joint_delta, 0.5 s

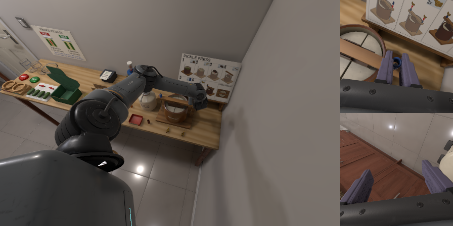R joints 1 34 -69 86 -70 -34 -139, -32 -165 849, -63 10 -77, 76 -8 -64, 94. L joints 42 59 -67 74 -52 -61 -18, 491 612 1045, 19 69 -70, 96 -26 0, 17. Torso joints 763. Base. Head 75 57. Camera 178 67 1803, 14 52 -84, 97 -25 0

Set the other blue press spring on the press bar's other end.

L497490486484529505487483 B500500500 E499500
